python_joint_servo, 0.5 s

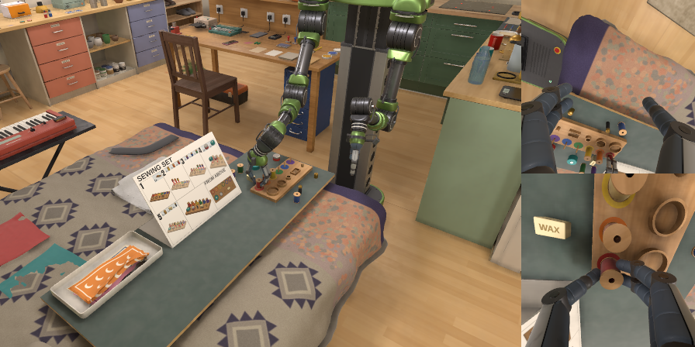R joints -14 38 52 -37 -89 -84, 692 -125 54, 6 7 -100, -17 98 6, 20, tips 0 -17 145, 12 19 146, -12 20 146. L joints -2 5 122 -14 -89 -162, 517 231 177, 1 0 -100, 94 34 1, 100, tips 0 59 146, 12 -58 146, -12 -58 146. Torso joints 535. Base. Camera 1828 671 1042, -68 -47 -56, -56 83 -1
right.servo_j([-0.250, 0.663, 0.899, -0.643, -1.553, -1.458])
right.gripper.move(0.020)
right.move_thumb(0.000, -0.017, 0.145)
right.move_index(0.012, 0.019, 0.146)
right.move_middle(-0.012, 0.020, 0.146)
left.servo_j([-0.038, 0.087, 2.132, -0.242, -1.547, -2.834])
left.gripper.move(0.100)
left.move_thumb(0.000, 0.059, 0.146)
left.move_index(0.012, -0.058, 0.146)
left.move_middle(-0.012, -0.058, 0.146)
torso.move(0.535)
base.move(0.000, 0.000, 0.000)

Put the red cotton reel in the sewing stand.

right.servo_j([-0.249, 0.670, 0.866, -0.643, -1.532, -1.443])
right.gripper.move(0.005)
right.move_thumb(0.000, -0.014, 0.144)
right.move_index(0.012, 0.016, 0.145)
right.move_middle(-0.012, 0.017, 0.145)
left.servo_j([-0.038, 0.089, 2.129, -0.242, -1.547, -2.834])
left.move_index(0.012, -0.058, 0.147)
left.move_middle(-0.012, -0.058, 0.147)
